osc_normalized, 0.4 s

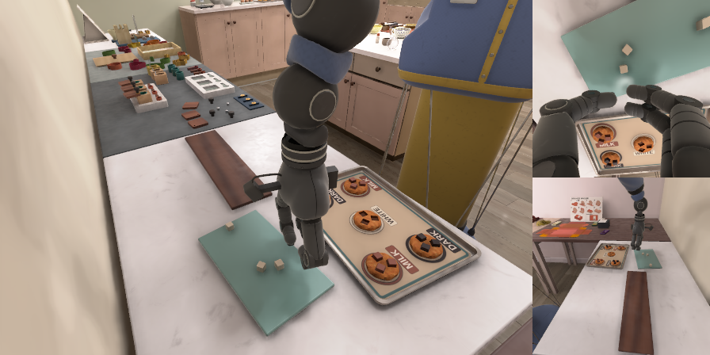R 880 -45 832, -1 1 -100, -61 -80 0, 12, tips 0 -18 159, 15 17 160, -15 16 160. Camera 1164 145 1219, -60 -55 -58, -66 75 -5

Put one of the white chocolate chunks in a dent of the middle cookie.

[0.118, -0.105, -0.081, 0.002, 0.000, 0.151, 0.84, 0.000, 0.000, 0.000, 0.000, 0.000, 0.000, 0.000, 0.000, 0.000]
